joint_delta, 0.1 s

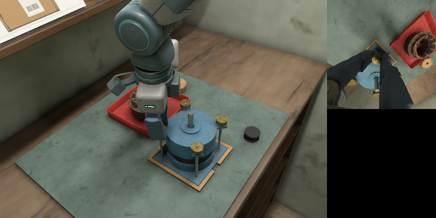R joints 20 34 101 -10 41 159, 563 -224 121, 3 -14 -99, 15 -98 14, 23. Torso joints 248. Camera 412 180 545, 25 -70 -66, -96 -28 -6

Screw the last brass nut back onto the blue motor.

R498500500493501513477
